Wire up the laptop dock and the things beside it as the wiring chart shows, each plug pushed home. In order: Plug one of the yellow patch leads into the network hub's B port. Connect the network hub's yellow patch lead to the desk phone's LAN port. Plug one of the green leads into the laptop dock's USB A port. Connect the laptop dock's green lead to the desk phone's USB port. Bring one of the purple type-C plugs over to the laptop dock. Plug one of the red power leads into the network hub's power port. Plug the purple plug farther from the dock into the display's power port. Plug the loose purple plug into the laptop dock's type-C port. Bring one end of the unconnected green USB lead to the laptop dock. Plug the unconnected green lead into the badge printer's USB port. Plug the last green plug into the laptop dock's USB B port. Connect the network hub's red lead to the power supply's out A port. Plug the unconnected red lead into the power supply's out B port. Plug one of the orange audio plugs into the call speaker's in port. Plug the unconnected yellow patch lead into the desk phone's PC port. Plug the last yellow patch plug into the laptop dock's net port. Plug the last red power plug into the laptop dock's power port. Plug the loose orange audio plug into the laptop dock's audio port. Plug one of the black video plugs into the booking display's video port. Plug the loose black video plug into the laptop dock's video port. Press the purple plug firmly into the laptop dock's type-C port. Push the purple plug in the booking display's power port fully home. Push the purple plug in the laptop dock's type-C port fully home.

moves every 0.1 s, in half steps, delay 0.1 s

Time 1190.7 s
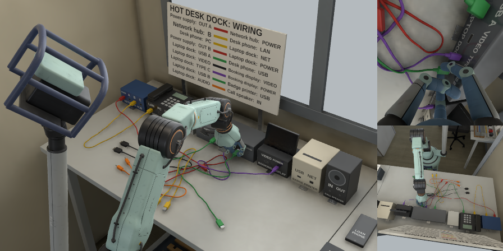C535 R523782600521595522576469557022t500528602i511503646m484510649e468695515

hold
R499502503502496499500
R501502502502490499500
R501500502500486500500
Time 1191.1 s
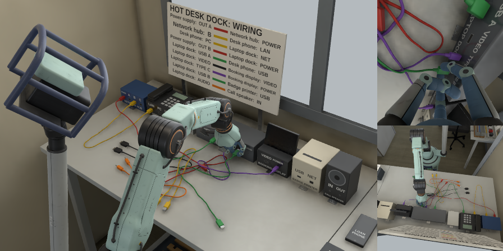C535 R523782600521595523575469558022t500528602i511503646m484510649e468695515

R501500502500486500500
hold
R498500504
hold
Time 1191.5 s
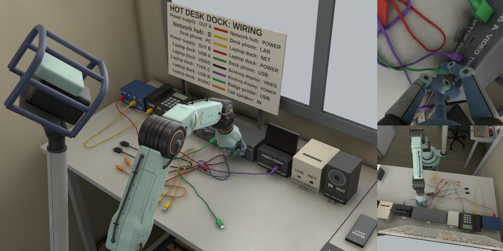C535 R523782600520595525570469564023t500528602i511504646m484510649e469695514

R499502505
R499502505
hold
R499500503500494500500
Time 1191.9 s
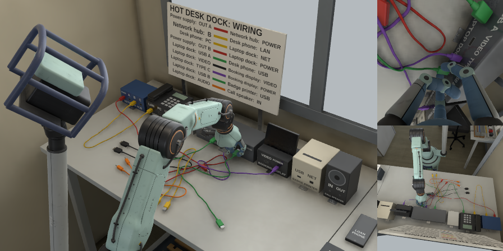C535 R523782600520595525570469564022t500528602i511504647m484509649e468695514

R499500503500488500500
R501500502500484500500
R501500502500484500500
R503500501500484500500
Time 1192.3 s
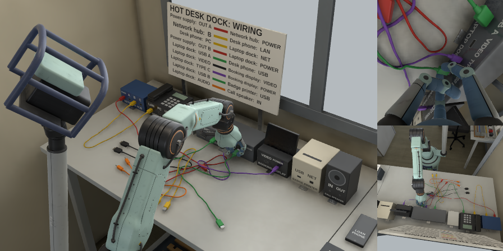C535 R523782600518595526566469569023t500528602i511505647m484508649e469695514

R501502502501486502500
hold
hold
R498500504500500500500
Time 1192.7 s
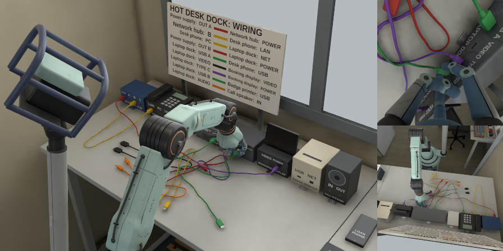C535 R523782600515595527560469574023t500528602i511506647m484508649e469695513

R497500506500504500500
R497500506500506500500
R497500506500506500500
R498500504500502500500
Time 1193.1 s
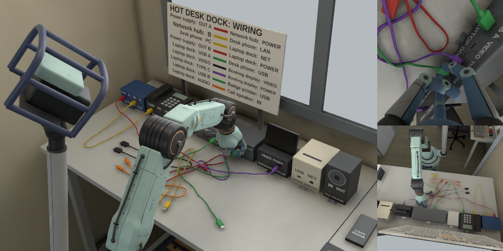C535 R523782600516595527562469572023t500528602i511506647m484508649e469695514

R501502502500494500500
R503502501500492500500
R501500502500494500500
hold
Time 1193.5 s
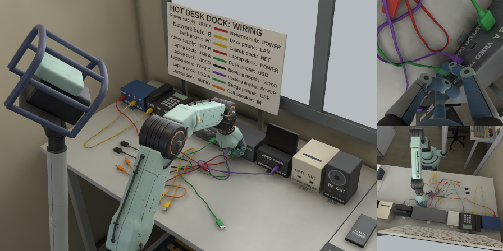C535 R523782600516595527561469573023t500528602i511506647m484508649e469695514

hold
hold
hold
hold
hold
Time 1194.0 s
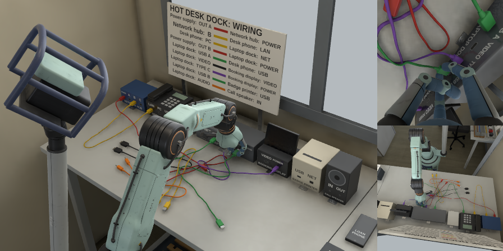C535 R523782600516595527560469574023t500528602i511506647m484508649e469695514

R499502503499496498500
R499502503499490498500
R498502504498486497500
R498500504496484498500
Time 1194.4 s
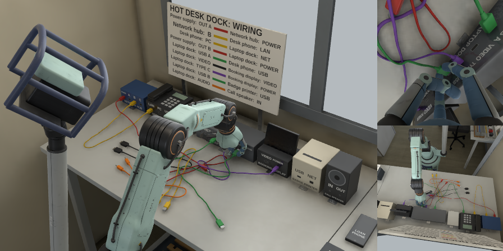C535 R523782600516595527556469577023t500528602i511506647m484507648e469695514

R499500505496486498500
R500502504496486498500
R499502503498490497500
R499500503498498497500
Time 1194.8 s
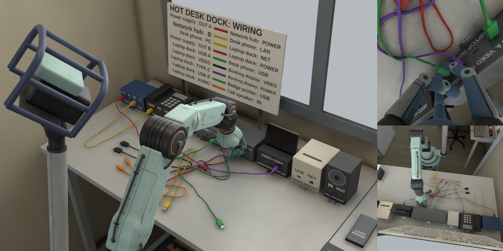C535 R523782600515595526547470583023t500528602i512508648m485505648e470695514

R498500504499506498500
R499502503499510498500
R501502502500512500500
R500500500502514499500
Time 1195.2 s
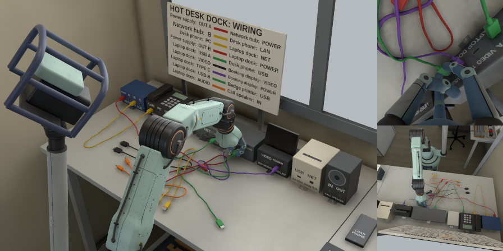C535 R523782600518595524551470581023t500528602i512508648m485506648e469695514

R500500500502514499500
R499500498500512500500
R500500496500510500500
R498500497500506500500
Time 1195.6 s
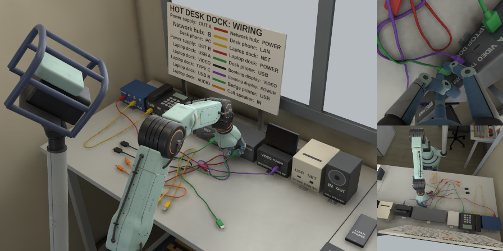C535 R523782599520595523558469575024t500528602i513508648m486509648e468695514

hold
R499500498
hold
hold
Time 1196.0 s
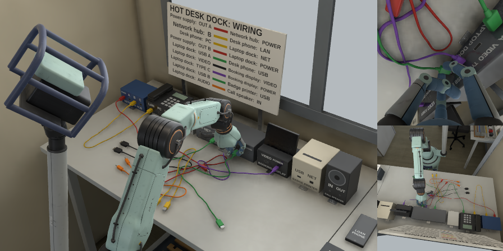C535 R523782599521595522560469574025t500528602i514507648m487512648e468694514

hold
hold
hold
hold
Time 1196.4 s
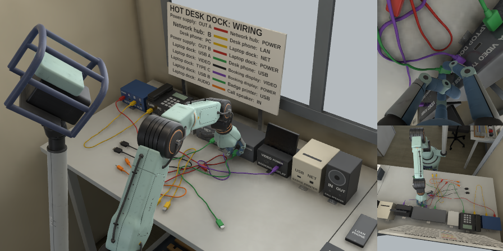C535 R523782599521595522560469574025t500528602i514506648m488513648e468694514

hold
hold
hold
hold
R500500500501506502500
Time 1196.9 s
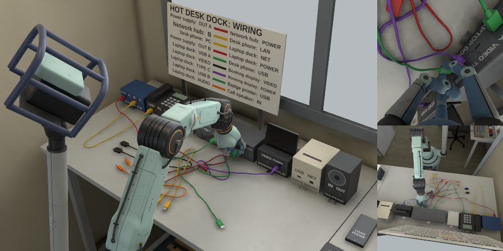C535 R523782599521595522560469574025t500528602i514506648m488513648e468694514

R500500500502512503500
R500500500504514502500
R499500498504514502500
R499500498503514505500
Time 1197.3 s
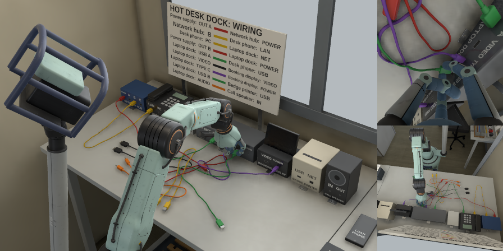C535 R523782599521595522565469569025t500528602i514506648m488513648e468694514

R500500500503514505500
R500500500502514503500
R500498500502514503500
R500498500503514505500
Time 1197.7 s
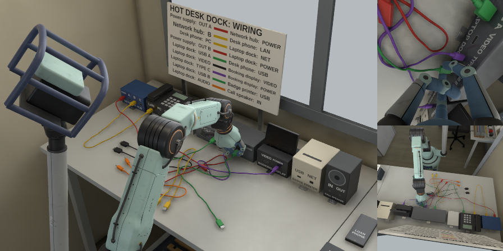C535 R523782598520595522573470561025t500528602i514506648m488513648e468694514

R500500500503514505500
hold
R499500498500502500500
hold
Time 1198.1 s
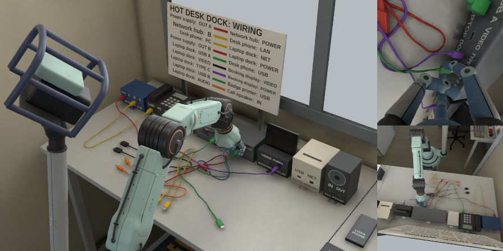C535 R522782598520596522579471554025t500528602i514506648m488514648e468694514

R500500500
hold
hold
hold
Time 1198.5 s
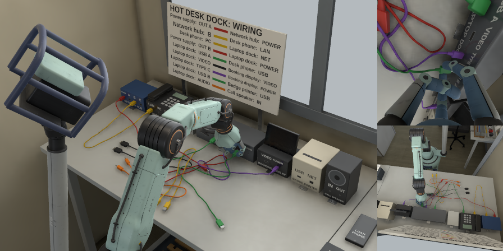C535 R522782598520596522579471554025t500528602i514506648m489514648e468694514

hold
hold
R498500501500502500500
R498500501500504500500
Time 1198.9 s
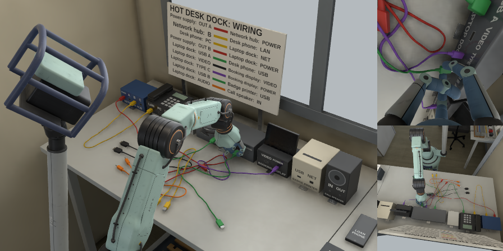C535 R522782598520596522579471554025t500528602i514505648m489514648e468694514

R501500502500506500500
R501500502500506500500
R501500502500506500500
R501500502500504500500
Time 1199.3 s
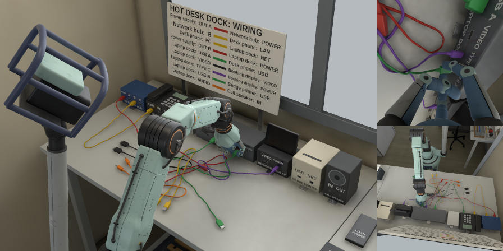C535 R523782599521596521582471550025t500528602i514505648m489514648e468695514

R501500502
R502500503
R502500503
R502500503
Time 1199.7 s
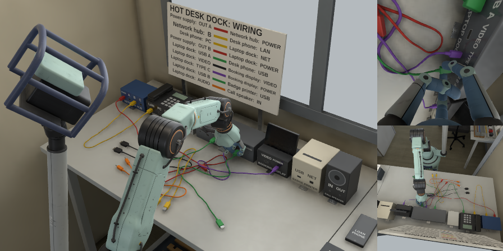C535 R523782599521596521582471549025t500528602i514504648m489515648e468695515

hold
R500500504
hold
hold
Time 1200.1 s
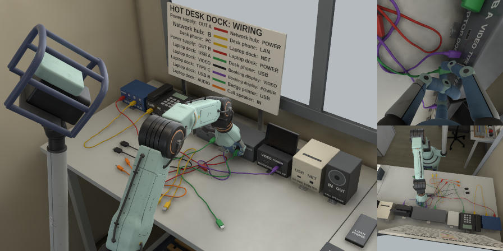C535 R523782600521596521582471549024t500528602i512503647m488515648e468695515

hold
hold
hold
R499500498
R496500498500502500500
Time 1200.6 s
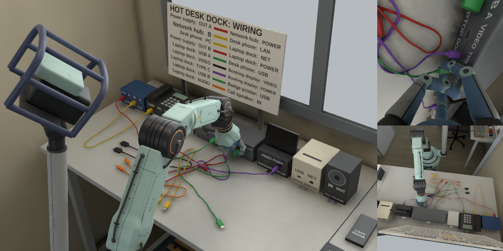C535 R523782600521596521582471549024t500528602i512503647m488515648e468695515

R496500498500504500500
R498500497500508500500
R498500497500514500500
R499500498500516500500
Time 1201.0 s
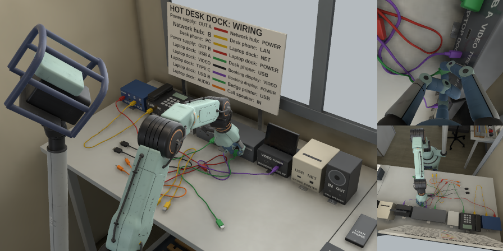C535 R522782599522596520585471545024t500528602i511501646m490519648e468695515

R500500500500516500500
R500500500500514500500
hold
Ri510506506m509490494
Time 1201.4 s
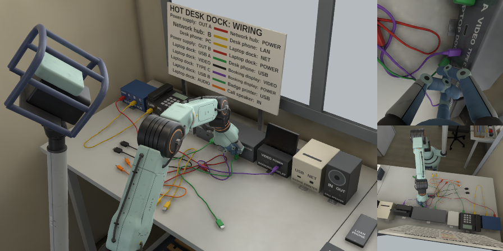C535 R522782599524596517589471536015t500528602i498501640m501515643e468695516

Ri514505508
hold
hold
Ri502505501
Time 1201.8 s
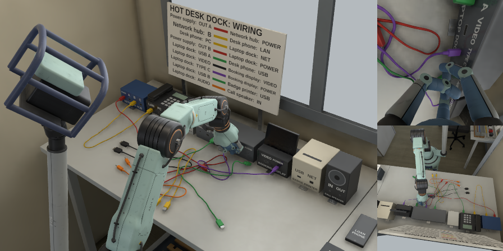C535 R522782599524596517589471536018t500528602i510502646m504513641e468695516

hold
R498498497
R492496491
R490494487
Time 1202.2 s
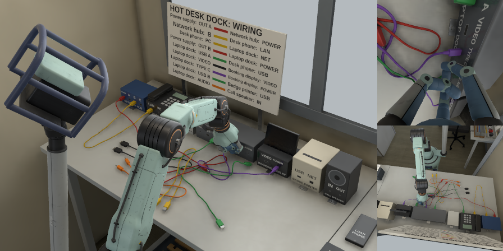C535 R522782598524596517589471536020t500528602i513503647m505512641e467695515

R493494483
R495496487
hold
R500500500
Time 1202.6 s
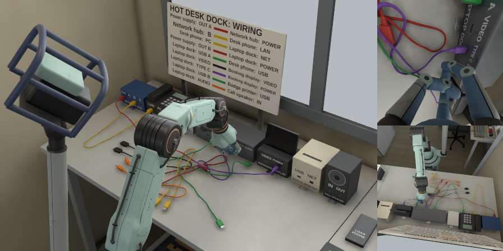C535 R520781595524596517589471536020t500528602i513504647m505511641e466693513

hold
Ri502505500m497494501
Ri505507500m478499506
hold
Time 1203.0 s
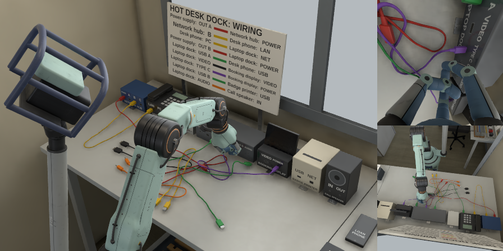C535 R520781595524596517589471536019t500528602i515506647m502509642e466693513

Rm483503504
hold
hold
hold
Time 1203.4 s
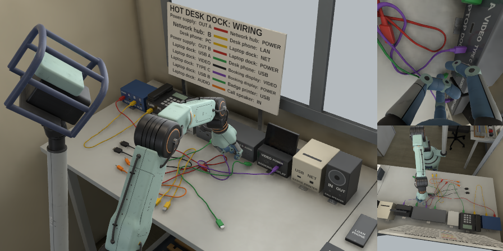C535 R520781595524596517589471536030t500528602i518510647m482511647e466693513

hold
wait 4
R504502495498500501500
R508502491497498502500
R514504487495498503500
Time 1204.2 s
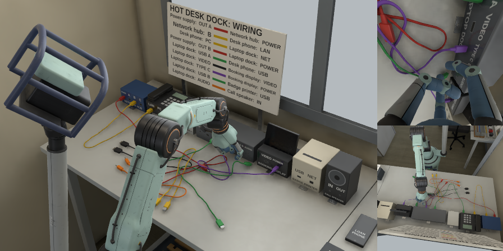C535 R521781595523596516589472536031t500528602i518510647m482511647e466693513

R514506485493498504500
R514506485493498504500
R514506485492498502500
R514506487492500502500
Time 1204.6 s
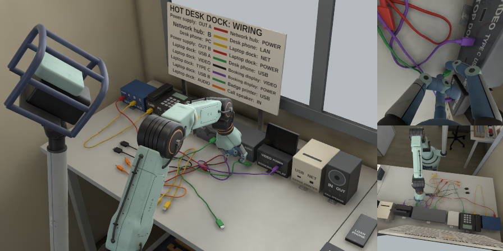C535 R524782591521597512589476539030t500528602i518510647m482511647e468694513

R510504489493500504500
R506502494
hold
hold
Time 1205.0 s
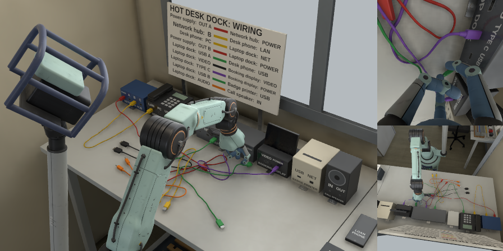C535 R526783589519598509589479540031t500528602i518510647m482511647e470695514

hold
hold
R495484491
R490468476
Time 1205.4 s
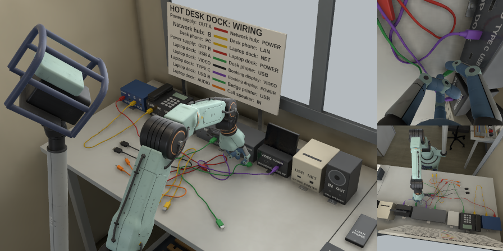C535 R526783589519598508589480540031t500528602i518510647m482511647e470695514

R483454447500510500500
R475450422498522501500
R473458409499542503500
R476472407499560505500
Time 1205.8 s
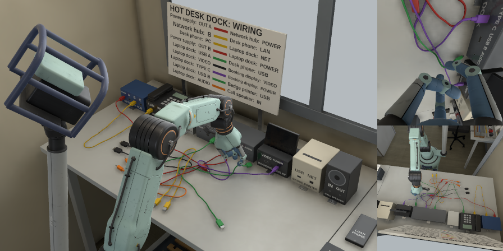C535 R521773576520598507593479529031t500528602i518510647m482511647e464687505

R477482409500572507500
R477488414500578507500
R479492417500580507500
R480496419500582507500
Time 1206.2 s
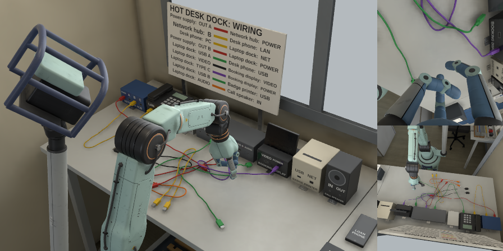C535 R516769556516599497596484476031t500528602i518510647m482511647e458681493

R481500416502580508500
R480506414502578508500
R478514411503576505500
R479526413502568503500
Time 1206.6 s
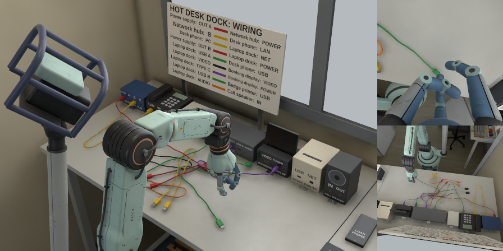C535 R511770538507599493565489425030t500528602i518510647m482511647e452677484

R481542423501548502500
R484552440501530502500
R491546464500514500500
R497534483500504500500
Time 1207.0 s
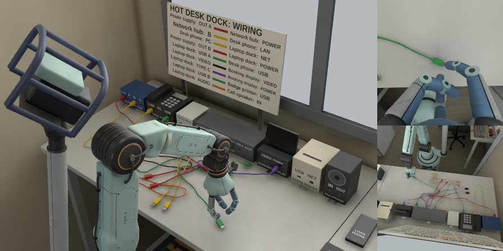C535 R507779522504600493537492408031t500528602i518510647m482511647e446675478

R500516496
R500504500
hold
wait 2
R498502504
